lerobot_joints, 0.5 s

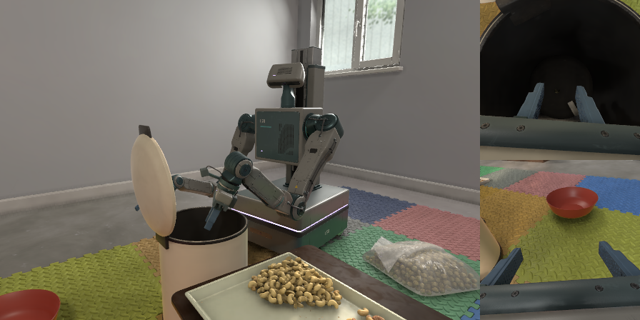R joints 11 17 100 38 -46 -22, 692 -285 276, 88 29 -38, 33 -94 3, 110. L joints 43 0 86 -161 107 -34, 726 174 362, 33 -31 -89, -68 -73 0, 45. Torso joints 117. Camera 1281 846 725, -71 -68 -18, -69 72 0
{"right_j1.pos": 11.3, "right_j2.pos": 16.9, "right_j3.pos": 100.3, "right_j4.pos": 37.5, "right_j5.pos": -45.9, "right_j6.pos": -21.8, "right_grip.pos": 100, "left_j1.pos": 42.6, "left_j2.pos": -0.1, "left_j3.pos": 86.3, "left_j4.pos": -161.0, "left_j5.pos": 107.1, "left_j6.pos": -33.9, "left_grip.pos": 41, "t1.pos": 116.9}

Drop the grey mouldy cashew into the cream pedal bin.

{"right_j1.pos": 11.3, "right_j2.pos": 16.9, "right_j3.pos": 100.3, "right_j4.pos": 37.5, "right_j5.pos": -45.9, "right_j6.pos": -21.8, "right_grip.pos": 100, "left_j1.pos": 44.8, "left_j2.pos": 4.9, "left_j3.pos": 95.2, "left_j4.pos": -151.1, "left_j5.pos": 111.7, "left_j6.pos": -28.1, "left_grip.pos": 73, "t1.pos": 116.9}
